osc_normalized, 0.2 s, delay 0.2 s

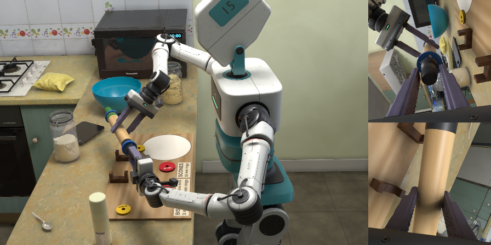R 511 -77 155, 67 18 -72, 69 18 70, 43. L 462 103 160, 26 -97 0, 6 2 -100, 36. Base. Camera 413 1594 1074, -8 -88 -47, -99 11 -4

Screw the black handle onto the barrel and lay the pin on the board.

[0.002, -0.003, -0.002, -0.008, 0.008, 0.000, 0.48, -0.001, 0.000, -0.003, 0.042, -0.158, -0.006, 1.00, 0.000, 0.000, 0.000]
